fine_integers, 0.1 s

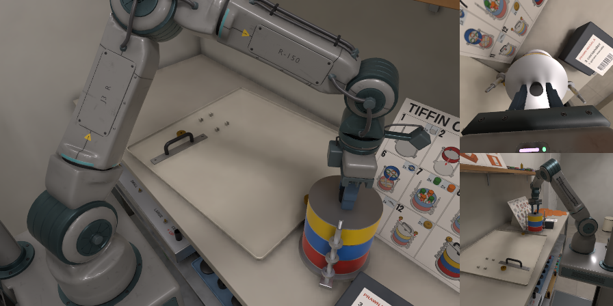R 482 -249 182, 0 0 -100, -74 -67 0, 38. Base. Camera 55 -482 668, 45 62 -64, 79 -62 -5
48245,-24863,18154,28701,-12762,-12,3845,0,0,0

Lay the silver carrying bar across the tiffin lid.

48139,-24706,20015,28699,-12769,-1,3845,-1,3,0
